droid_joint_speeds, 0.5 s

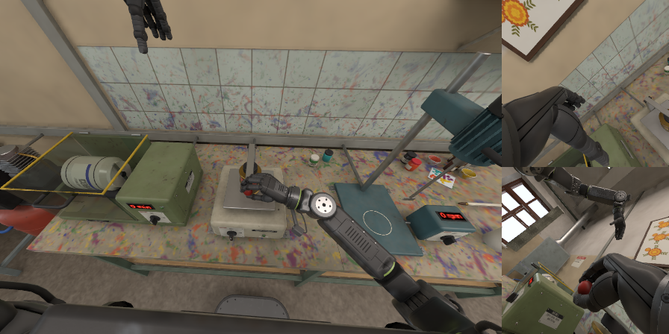R joints 13 34 -37 120 109 -29 -66, 397 34 278, 20 83 -52, 15 50 86, 20, tips 13 23 105, 18 54 105, 4 57 105, -11 53 102, -23 52 92. L joints -20 142 50 93 116 -73 41, 502 204 616, 0 0 -100, -100 0 0, 81, tips 13 10 103, 18 -89 104, 3 -90 105, -11 -90 102, -24 -88 86. Torso joints 872. Camera 131 6 690, 66 4 -75, 6 -100 0

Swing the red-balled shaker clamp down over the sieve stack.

[-0.06, -0.05, 0.05, -0.05, 0.07, -0.07, -0.14, 0.78, 0.001, -0.003, 0.000, 0.002, 0.003, 0.000, 0.000, 0.000, 0.000, 0.000, 0.007, 0.000, 0.000, 0.010, 0.000, 0.00, 0.00, 0.00, 0.00, 0.00, 0.00, 0.00, 0.00, 0.000, 0.000, 0.000, 0.000, 0.000, 0.000, 0.000, 0.000, 0.000, 0.000, 0.000, 0.000, 0.000, 0.000, 0.000, 0.000]
